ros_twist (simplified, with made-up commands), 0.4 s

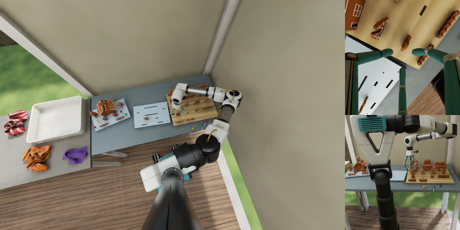R 422 -241 104, 0 0 -100, -98 19 -1, 48, tips 0 -31 200, 26 15 200, -26 15 199. Base. Camera 26 -33 1185, 33 -14 -93, -40 -92 0

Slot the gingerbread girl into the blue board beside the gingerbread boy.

twist: {linear: {x: -0.005, y: -0.024, z: -0.039}, angular: {x: 0.01, y: 0.00, z: 0.01}}
gripper: {position: 0.048}
thumb: {thumb_x: 0.000, thumb_y: 0.000, thumb_z: 0.000}
index: {index_x: 0.000, index_y: 0.000, index_z: 0.000}
middle: {middle_x: 0.000, middle_y: 0.000, middle_z: 0.000}
cmd_vel: {linear: {x: 0.000, y: 0.000}, angular: {z: 0.000}}
